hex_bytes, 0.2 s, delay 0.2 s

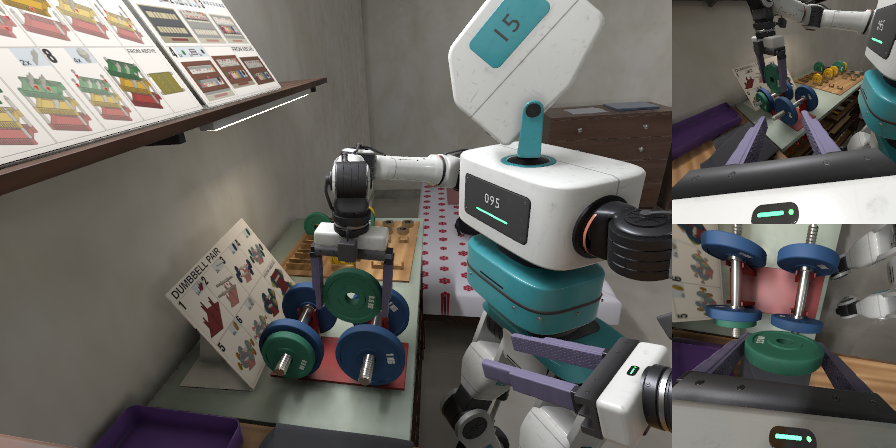R -13 452 641, -8 100 2, 97 8 -23, 119. L 202 410 428, -59 31 75, 78 0 62, 64. Base. Camera 695, -4 40 92, 99 10 0

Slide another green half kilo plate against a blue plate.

67E88D9C38207F4806300800800800800800800806800800800
